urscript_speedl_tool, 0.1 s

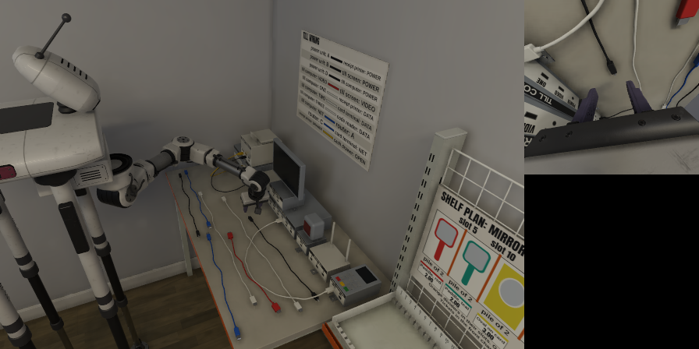R -44 981 1237, -15 91 40, -94 0 -35, 52. Base. Camera 1850, 0 55 84, 100 0 0

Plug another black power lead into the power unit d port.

speedl(in_tool([0.058, 0.008, 0.001, -0.15, -0.02, -0.31]), a=5)
rq_move(135)
set_base([0.000, 0.000, 0.00])
